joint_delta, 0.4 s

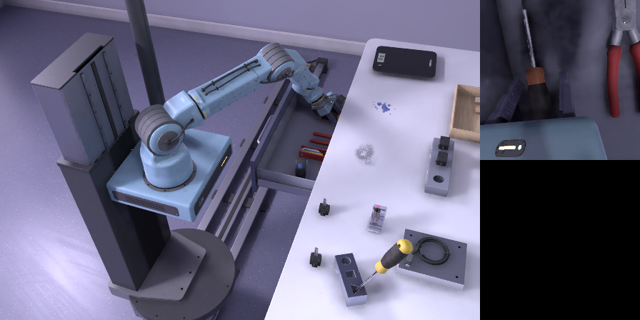R joints -52 77 23 70 -105 61 -72, 458 555 27, 63 -1 -77, 0 -100 1, 59. Torso joints 498. Base. Camera 719 -892 1253, -30 65 -70, 93 36 -7

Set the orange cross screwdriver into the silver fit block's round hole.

R498511497490497494503500
